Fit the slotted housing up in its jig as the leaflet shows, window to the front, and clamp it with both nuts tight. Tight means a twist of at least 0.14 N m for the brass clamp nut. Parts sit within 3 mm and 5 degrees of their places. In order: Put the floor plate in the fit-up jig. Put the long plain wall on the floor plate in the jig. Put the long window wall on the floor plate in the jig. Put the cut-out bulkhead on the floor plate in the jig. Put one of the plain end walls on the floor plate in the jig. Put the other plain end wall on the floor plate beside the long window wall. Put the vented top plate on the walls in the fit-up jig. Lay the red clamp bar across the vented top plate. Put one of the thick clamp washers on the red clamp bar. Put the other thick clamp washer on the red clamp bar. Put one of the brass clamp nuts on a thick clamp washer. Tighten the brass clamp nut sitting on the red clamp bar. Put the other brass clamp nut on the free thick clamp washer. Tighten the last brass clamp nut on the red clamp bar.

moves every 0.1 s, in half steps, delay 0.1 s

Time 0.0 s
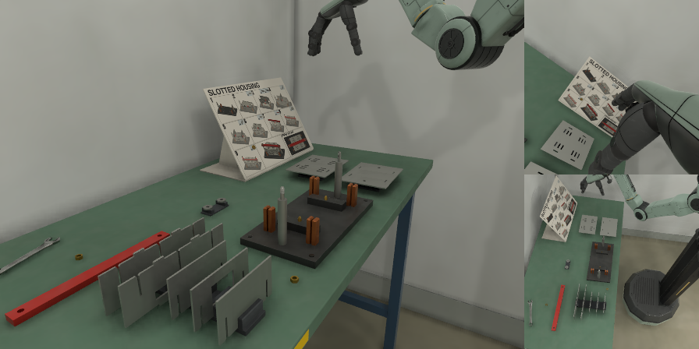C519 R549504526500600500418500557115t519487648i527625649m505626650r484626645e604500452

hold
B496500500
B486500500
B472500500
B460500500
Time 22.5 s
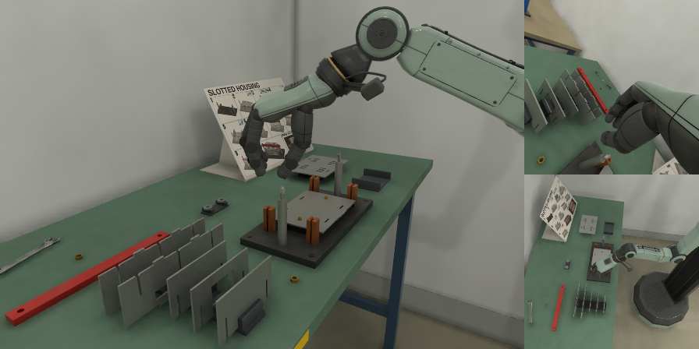C519 R501547401486598514402485510018t519537649i527574650m505574650r483575646e617522371

R450484482497500492500
R452484483499500490500
R450486484499500490500
R449488486497500492500
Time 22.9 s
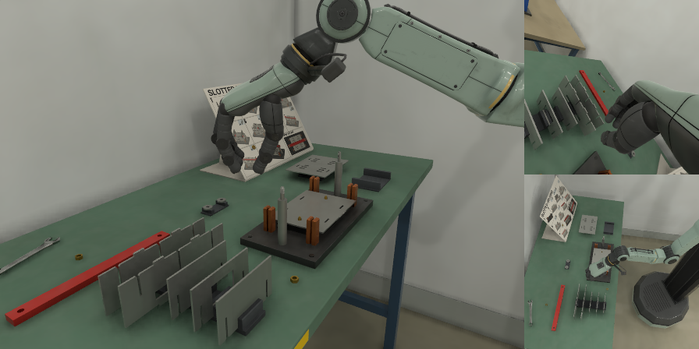C519 R490544398494599512401493510018t519537649i527574650m505574650r483575646e603517373

R449490486496500490500
R449490486497500492500
R449490486499506496500
R452492486497512500500
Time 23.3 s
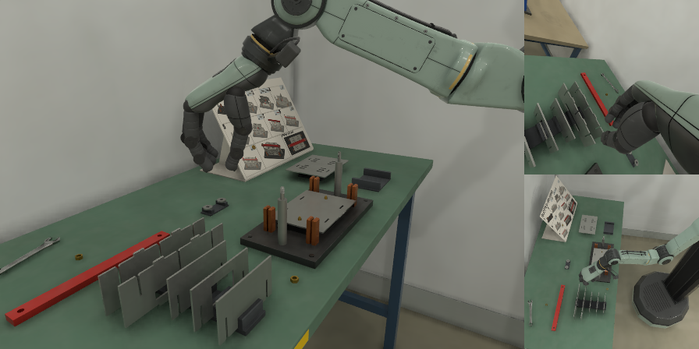C519 R478542394501600509401500513018t519537649i527574650m505574650r483575646e590509374

R450492487496514501500
R450492487496514501500
R452492489496514504500
R453492490496514504500
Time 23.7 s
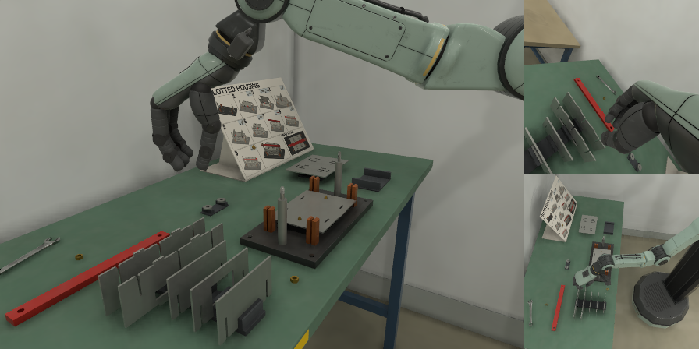C519 R468541392501600506403500523018t519537649i527574650m505574650r483575646e581503373

R453492487497512503500
R456492487497512503500
R465496490496514504500
R473496493499514507500
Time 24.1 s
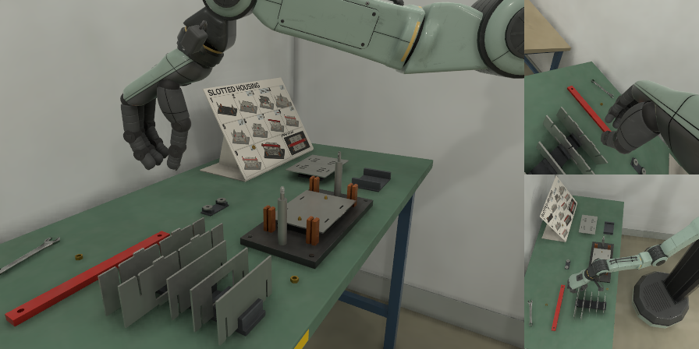C519 R459539389500600503405499532018t519537649i527574650m505574650r483575646e573496371

R479496493500514508500
R483496494499512507500
R489496497499508504500
hold
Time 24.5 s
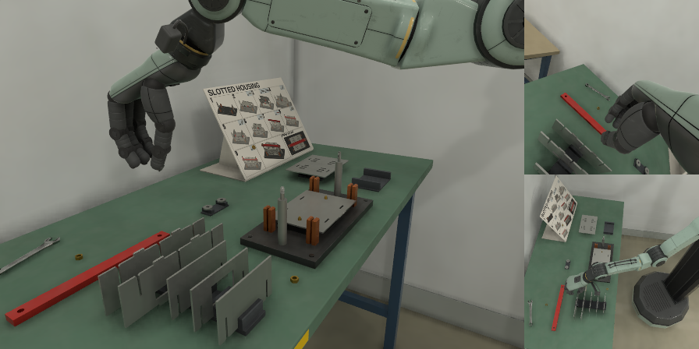C519 R455539388496600502409495541018t519537649i527574650m505574650r483575646e571494370

hold
R500500500
hold
R500508500e501510501
R500524500e501526501
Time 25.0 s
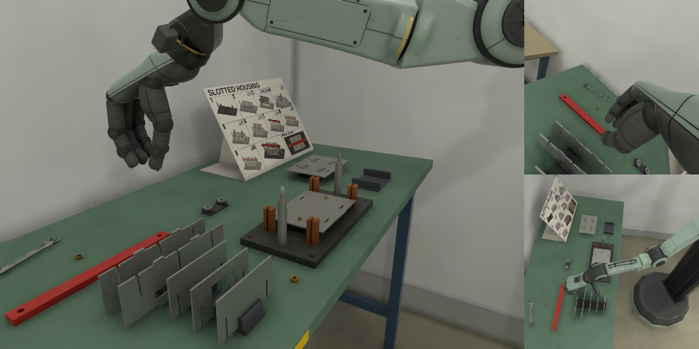C519 R455540388495600502409495541018t519537649i527574650m505574650r483575646e571494370

R500540500e501540501
R500548500e503546500
R500554500e503546500
R500552500e503544500
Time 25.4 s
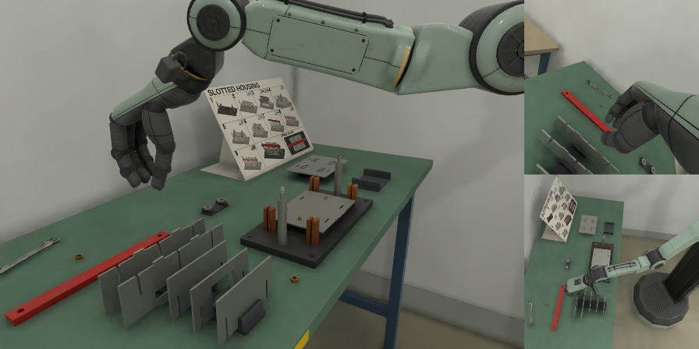C519 R455550388496600502409495541018t519537649i527574650m505574650r483575646e572504370

R500544500e501542501
R500538500e501542501
R500540500e501542501
R500538500e500542500
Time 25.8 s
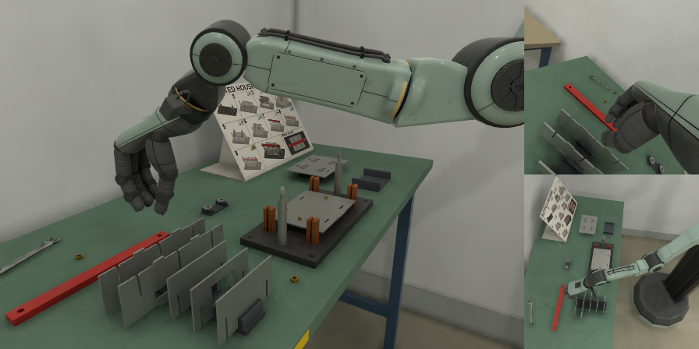C519 R455561388496600502409495541018t519537649i527574650m505574650r483575646e572513370

R500526500e500538500
hold
hold
hold
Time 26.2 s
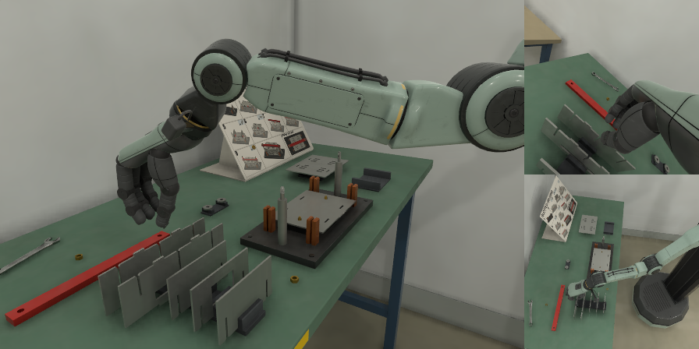C519 R455562388495600502409495541018t519537649i527574650m505574650r483575646e571518370

hold
hold
R500512500
R500522500499498501500
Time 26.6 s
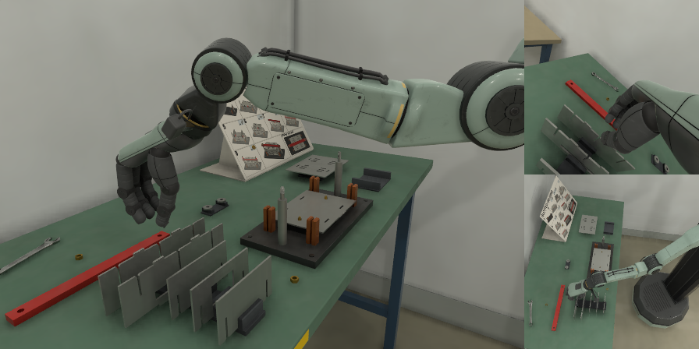C519 R455564388496600502409495541018t519537649i527574650m505574650r483575646e572518370

R503526500
R501524501
R500516500
hold
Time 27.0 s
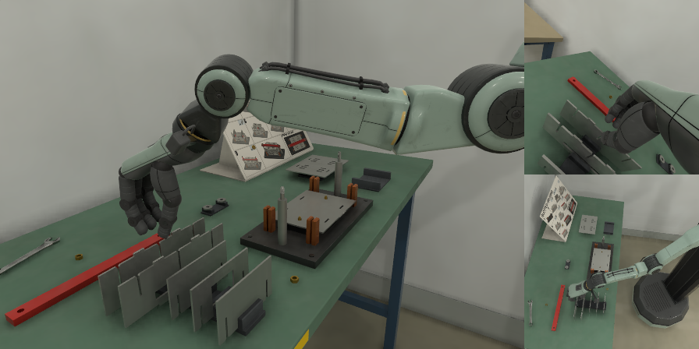C519 R455568388495600502408495540018t519537649i527574650m505574650r483575646e572519370

hold
hold
R501518501501502499500
R504538501
R503546500
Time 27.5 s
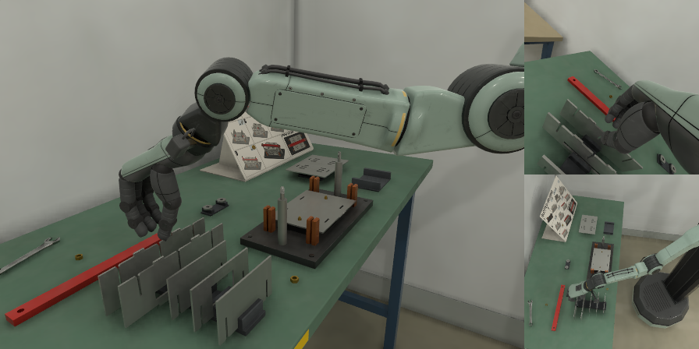C519 R455571388496600502409495541018t519537649i527574650m505574650r483575646e573519370

R500542500
R500524500
hold
hold
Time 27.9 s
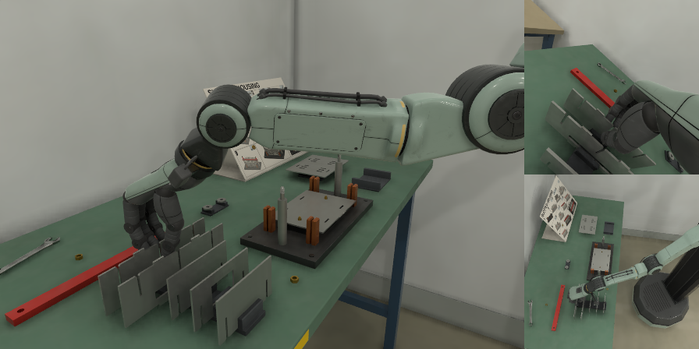C519 R455578388496600502409495541018t519537649i527574650m505574650r483575646e573519370

Rt500503500i500499500m500498500r500498500
Rt500506500i500496500m500495500r500494500
Rt500506500i500496500
Rt500505500i500495500m500495500r500494500
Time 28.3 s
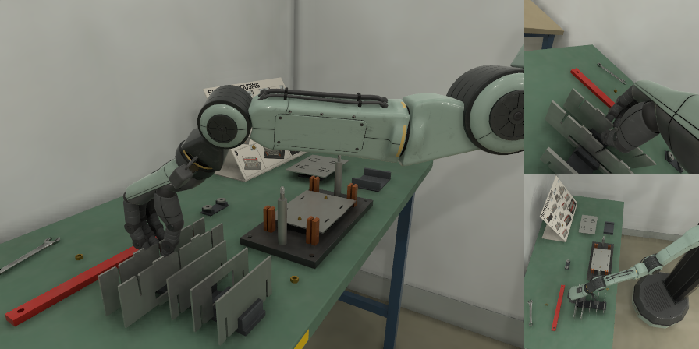C519 R455578388495600502409495541011t520541649i527572650m505571650r483571646e573519370

Rt500505500i500495500m500495500r500494500
Rt500505500i500495500m500495500r500494500
Rt500505500i500495500m500495500r500495500
Rt500505498i500497499m500499499
